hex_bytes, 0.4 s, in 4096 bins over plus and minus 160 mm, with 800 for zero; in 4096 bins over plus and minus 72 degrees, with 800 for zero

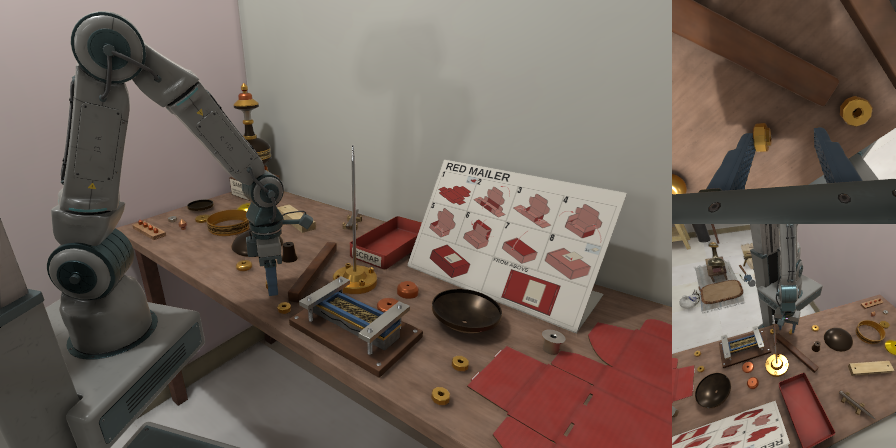R -161 496 813, -1 100 -1, 23 0 -97, 56. Base. Camera 528, -1 40 92, 100 3 0

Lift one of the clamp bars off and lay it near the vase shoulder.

7FB89D7A28008008007C9800800800
